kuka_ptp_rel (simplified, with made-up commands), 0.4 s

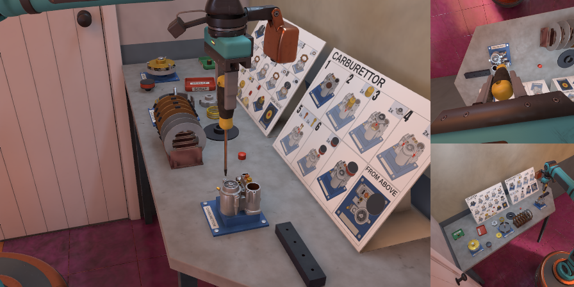R joints 13 6 80 0 94 -20, 696 -142 269, 1 0 -100, -12 99 0, 33. Camera 527 -830 581, 18 85 -50, 98 -21 0

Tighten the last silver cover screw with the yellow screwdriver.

PTP_REL {A1 0.04, A2 -0.22, A3 0.50, A4 0.00, A5 -0.14, A6 -34.90}
GRIP(23.5)
